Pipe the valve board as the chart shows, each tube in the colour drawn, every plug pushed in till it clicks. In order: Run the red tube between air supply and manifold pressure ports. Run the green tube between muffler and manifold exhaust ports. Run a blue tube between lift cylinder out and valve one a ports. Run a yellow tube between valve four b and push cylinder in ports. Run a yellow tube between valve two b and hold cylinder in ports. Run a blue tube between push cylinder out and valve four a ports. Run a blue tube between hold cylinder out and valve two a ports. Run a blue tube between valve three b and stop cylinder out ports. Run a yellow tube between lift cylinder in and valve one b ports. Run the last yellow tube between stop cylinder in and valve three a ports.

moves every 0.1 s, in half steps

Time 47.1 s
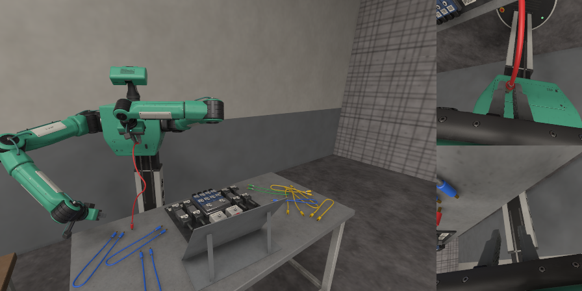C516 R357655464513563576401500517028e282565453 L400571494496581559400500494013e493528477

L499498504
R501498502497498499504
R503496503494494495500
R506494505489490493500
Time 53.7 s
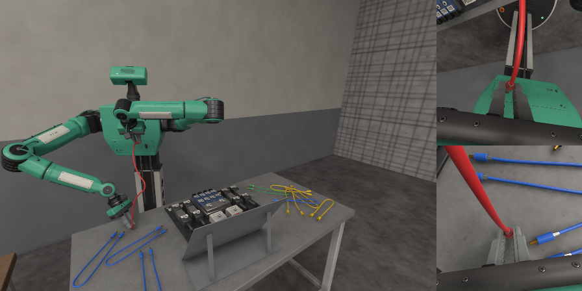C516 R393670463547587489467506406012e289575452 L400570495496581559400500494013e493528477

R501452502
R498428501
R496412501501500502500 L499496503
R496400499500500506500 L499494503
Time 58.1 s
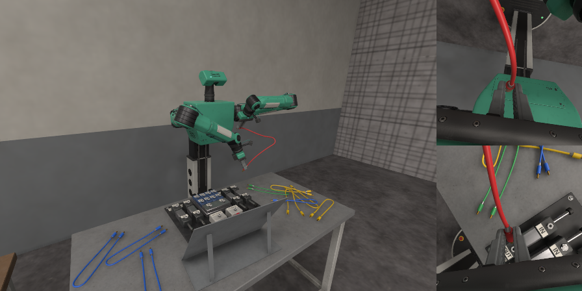C516 R545629553539592508516502401012e461537494 L535569586468581549416500445013e625527617

hold
hold
hold
hold
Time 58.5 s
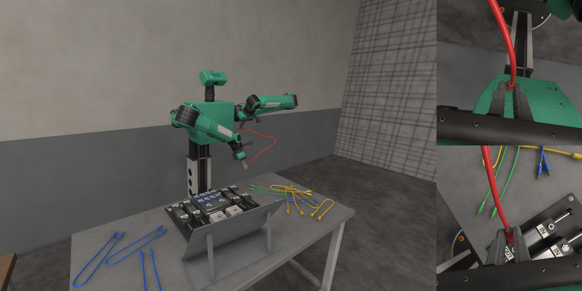C516 R545629554539592508517502401012e462537494 L536569587468581549416500445013e625527618

hold
hold
hold
hold
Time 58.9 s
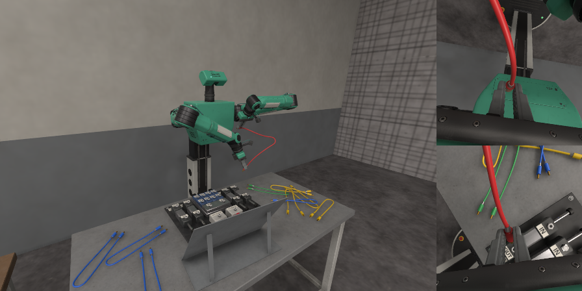C516 R545629553539592508516502401012e461537494 L535569587468581549416500445013e625527618

hold
hold
hold
R490496495
R484492488502498499500 L496502499
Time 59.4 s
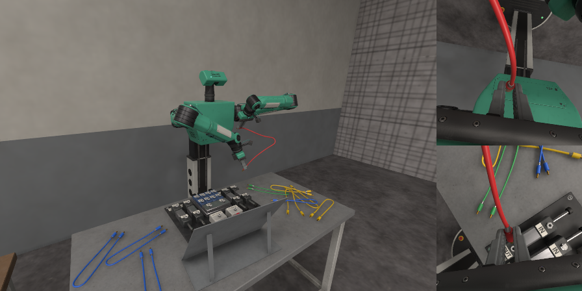C516 R544628553539592508517502401012e461536494 L535569586468581549416500445013e625527617

R476490482504498499500 L491514490493504498500
R469492476504498499500 L487528479485508498500
R465496469506498498500 L487542460476510497500
R461502464508500498500 L489552445472514496500
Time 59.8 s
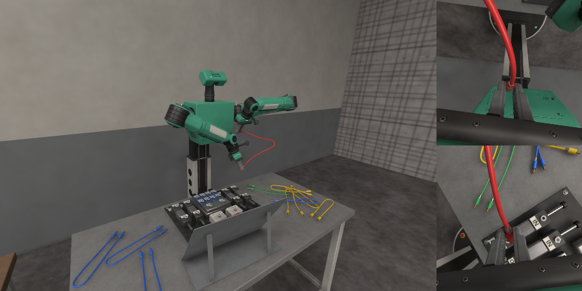C516 R538627547540591512518505402012e450536492 L534577580472587541413495451013e623529614

R460508460507500496500 L488558435468518498500e484516463
R458512459506500494500 L488560428465518496500e482514464
R458512459506502492500 L487560426465518496500e482518464
R458514461505504490500 L487560426465518496500
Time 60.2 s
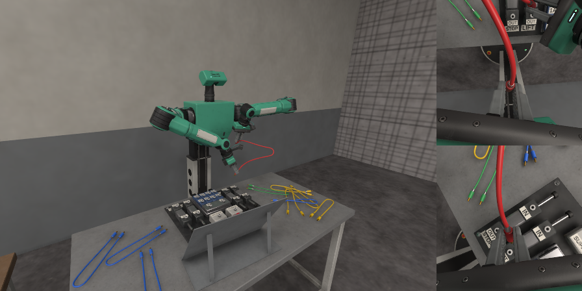C516 R529630537545588516518509402012e433538490 L531590564478595522407487466013e620533605

R460514460503506489500 L487562426465518496500
R460514458501506489500e426518504 L489562426465518496500
R462514458498508488500e429516508 L491562423465520494500
R462512458498510488500 L491562425465520494500
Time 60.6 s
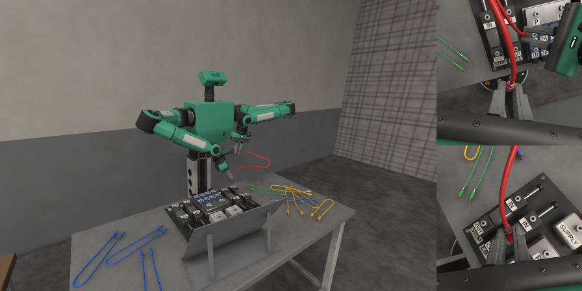C516 R520633528554583514513508401012e416543491 L529604547484599501403484483013e616539598

R461512456498510488500 L491562425465520496500
R463512455496510489500 L494562427465520496500
R463514455495512491500 L496562426465520496500e490536482
R465512454494514494500 L496560426466522498500e488538483
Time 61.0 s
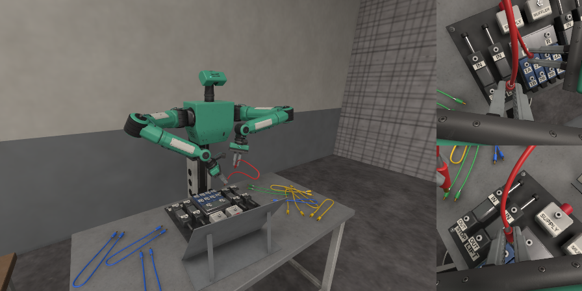C516 R512636517561579507505505400012e401548495 L527618531485597479401485502013e612546592

R474514462492516496500 L494556427468524498500
R485516471491516497500 L492550427468524498500
R493528483493510498500 L489544426470526499500
R499540496497504499500 L487540426471526501500
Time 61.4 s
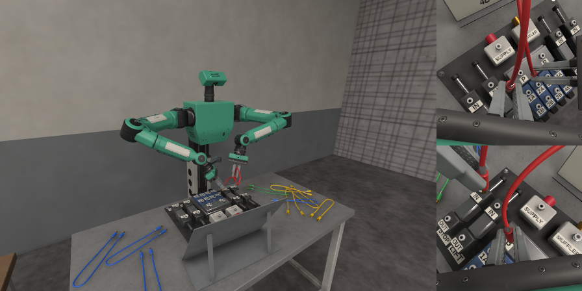C516 R508642511562578498496500400012e394555497 L525629514481591462404489524013e609555588

R501542502 L487536426471528501500
R501536504 L487532426473528500500
R501526504 L494526428473528500500
R499518504 L502526432473528500500
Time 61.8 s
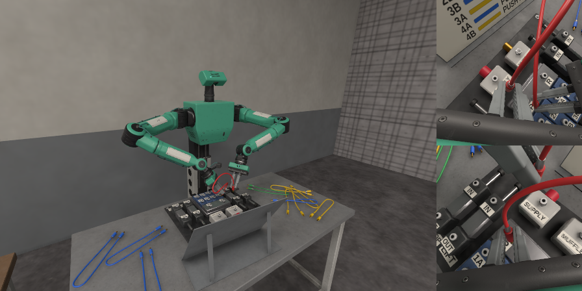C516 R509649511563578498496500400012e395560497 L523636498471582451411496545013e605563585

R499510504 L509542449479522500500
L511560467487514500500
L508558485494506500500
L503544497
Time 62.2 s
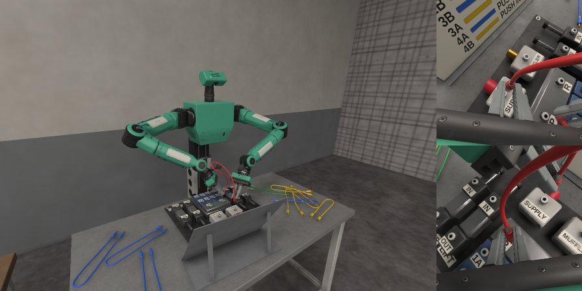C516 R509650511563578498496500400012e395562497 L524648491466578447416500554013e602571584

L501524504
hold
hold
hold
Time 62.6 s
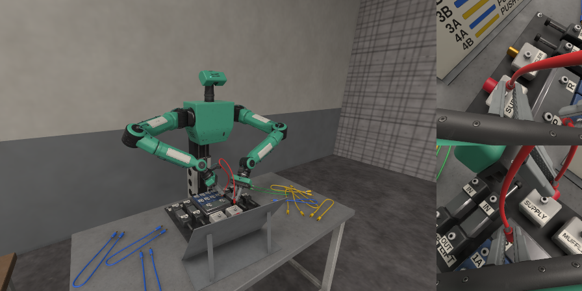C516 R508650511563578498496500400012e395562497 L524650492467578447416500553013e602574584

hold
hold
R502498506 L502498506
R504498507 L504498505
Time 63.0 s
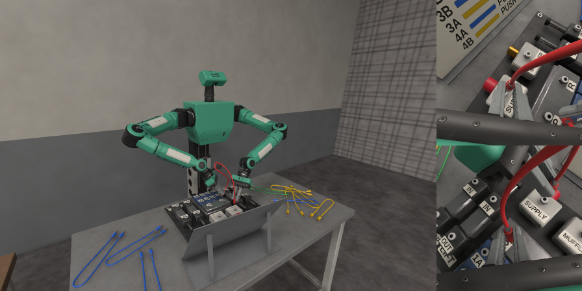C516 R509650511563578498496500400012e395562497 L525650492467578447415500553013e602574584

hold
hold
hold
L499496504
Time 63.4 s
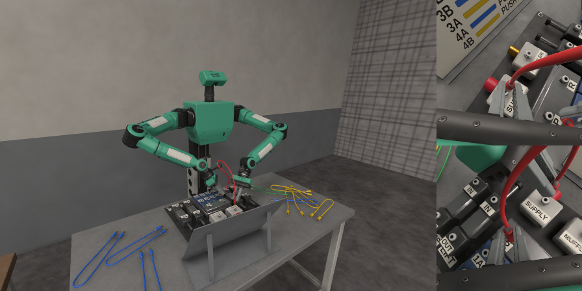C516 R509650511563578498496500400012e395562497 L525650492467578447415500553013e602574584

hold
L501496504500498500500
L503490503500494500500
L503484501498488501500
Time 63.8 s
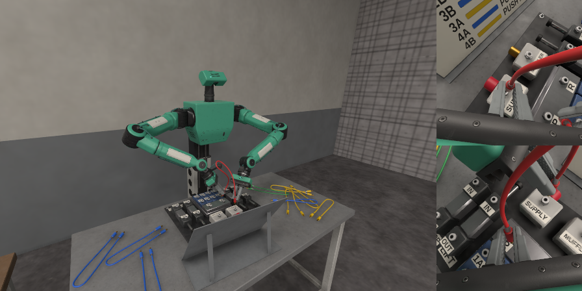C516 R509650511563578498496500400012e395562497 L525649492468578446414500551013e603573585

L503478501498482501500
L501476504500480500500
L503480501500484500500
L501486502500490500500
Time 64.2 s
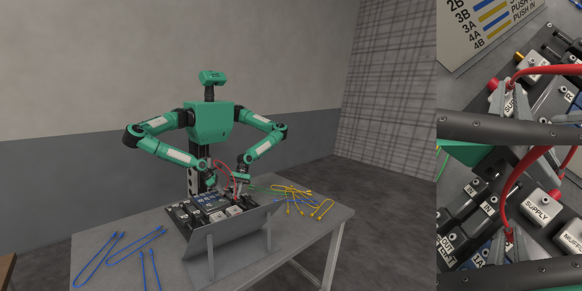C516 R509650512563578498496500400012e395562497 L526645492475578442408500539013e603574585

R501498502 L501492502500494500500
hold
hold
hold
Le498482494
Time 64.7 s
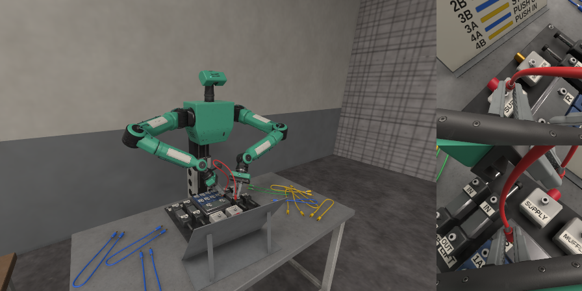C516 R509650511563578498496500400012e395562497 L526645491476578442407500538013e603574585

Le494468487
Le493456485
L499496504500504500500e494460487
L497494505500510500500e495470491
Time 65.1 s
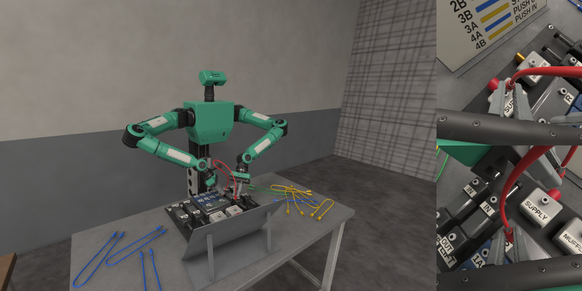C516 R509650511563578498496500400012e395562497 L526644491476578442408500539013e602567583

L498490507500518500500
L498484507500526500500
L498482507500530500500
L495480506500532500500e499470496
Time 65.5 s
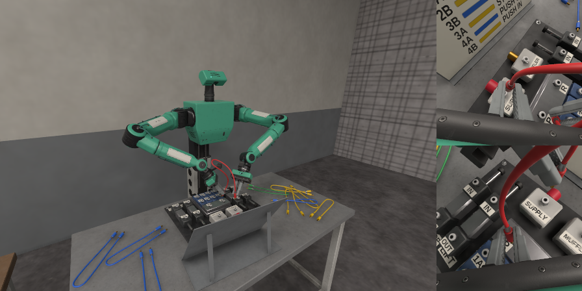C516 R509650511563578498496500400012e396562497 L525642492466578447416500554013e602559582

L494482506500528500500e497478497
Re506498498 L494486508500520500500e488460489
L498490507e481450485
L500498506499504498500e489476493
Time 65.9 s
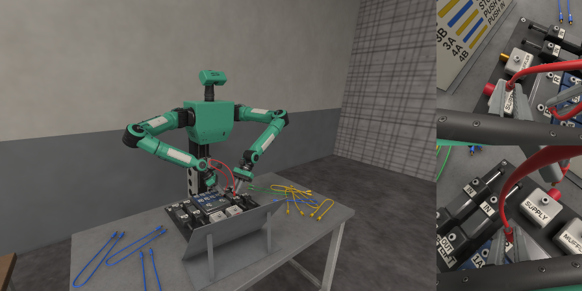C516 R509650511563578498496500400012e396562497 L524639493459578452425500566013e600550580

Le497496499
hold
hold
hold
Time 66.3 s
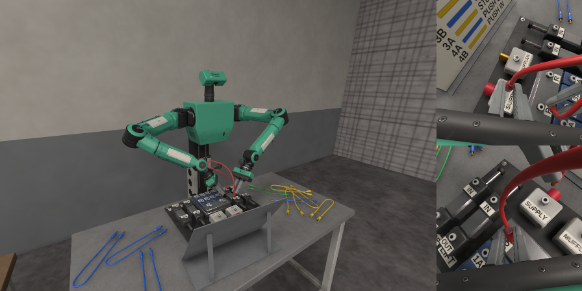C516 R509650511563578498496500400012e395562497 L524639493459578453426501567013e599549580

hold
R501500504498500494500
R501500504499500490500
R501500502500500492500
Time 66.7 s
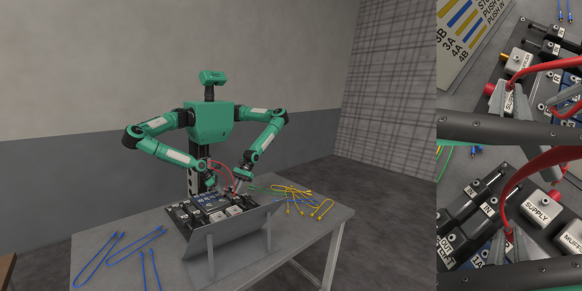C516 R509650511565576497496500400012e394564498 L524639493459578453425501567013e599549580

hold
hold
hold
hold
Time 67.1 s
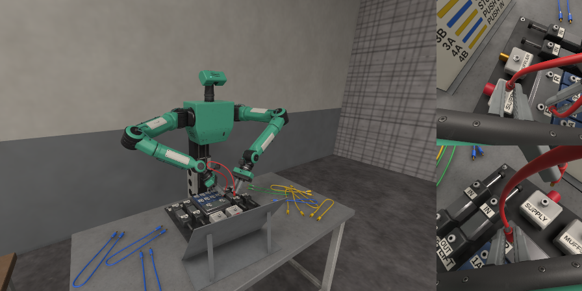C516 R509651511566575497496500400012e393564498 L524639493459578453425501567013e599549580

hold
L501510504498494501500
L503526501498488501500
L504538501500484500500
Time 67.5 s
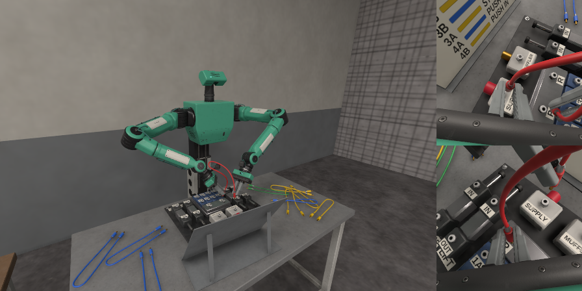C516 R509650511566575497496500400012e393564498 L525643492461578450422501562013e598550579

L506544500500480500500
L506538500500482500500
L504528501500488500500e497536499
Re505496496 L503514501500494500500e496516499
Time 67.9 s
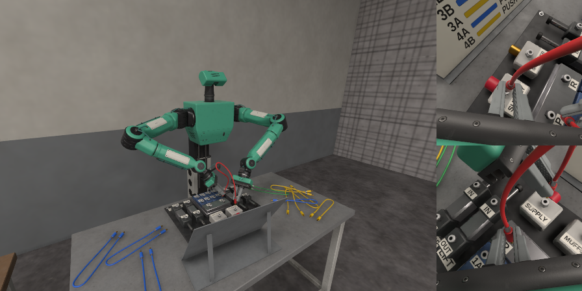C516 R509651511566575497496500400012e393565498 L526651492467578446415501553013e598558579

Le497504499
hold
hold
hold
hold
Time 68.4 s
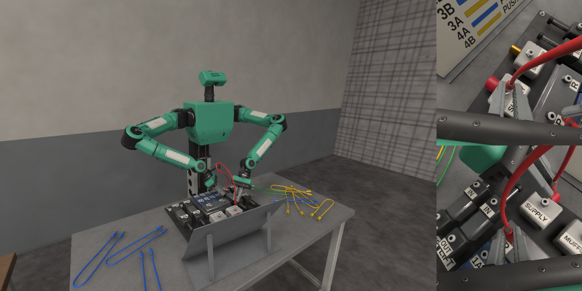C516 R509650511566575497496500400012e393564498 L526651492467578446415501553013e598559579

hold
R501500504500500494500 L499502504
R503500503498500488500 L499506504
R503500501500500485500 L501510502
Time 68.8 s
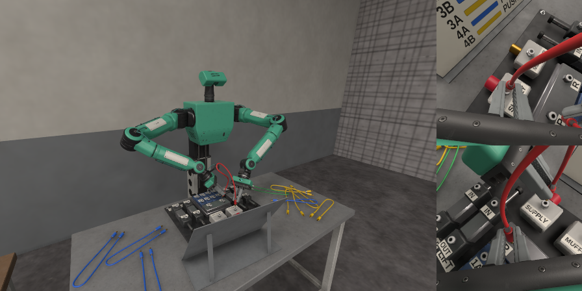C516 R509651511570571497496500400012e391567499 L526652492467578446415501553013e598560579

R501502502500500485500 L501510502
R503502501500500485500 L501508504
R503500501497500484500 L501506504
R503500503497500484500e474542525 L501504504
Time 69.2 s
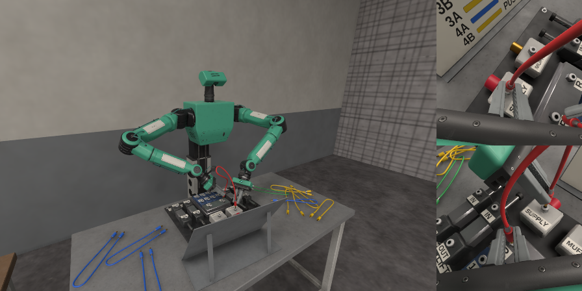C516 R510652511578563497496499400012e386573503 L526655491467578446415501553013e598562579

R501502502500500485500 L499502504
R501502502500502485500 L499502504
R501502502500500485500 L499504504
R503500501500500485500 L501504504
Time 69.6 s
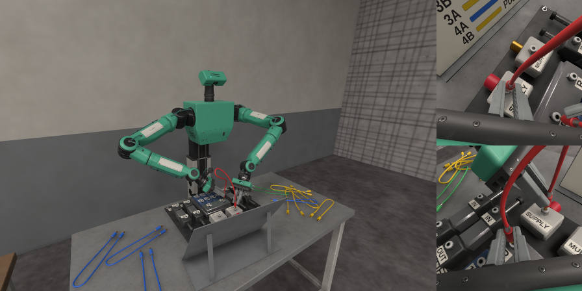C516 R510652510584554497496500400012e381580508 L526655492467578446415501553013e597562579

R503500501500500485500 L501504502
R501506502498500488500 L499504503
R499510503498500492500 L499504504
R501514502 L499506504
